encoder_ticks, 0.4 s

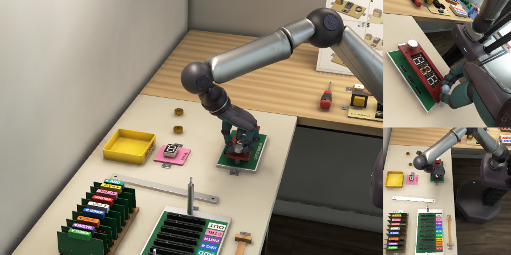R joints -7 54 47 63 -28 113 -164, 480 218 59, 0 0 -100, -83 -56 0, 16, tips 15 31 125, 24 62 125, 6 62 125, -10 43 56, -22 41 51. Torso joints 544. Base. Camera 2 1535 898, 37 -79 -49, -90 -43 2
1969,2662,2587,2766,1731,3333,182,16,15,31,125,24,62,125,6,62,125,-10,43,56,-22,41,51,544,0,0,2048

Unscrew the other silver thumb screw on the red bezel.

1972,2663,2585,2760,1751,3332,209,39,15,15,125,24,78,125,6,78,125,-10,42,59,-22,41,53,544,0,0,2048
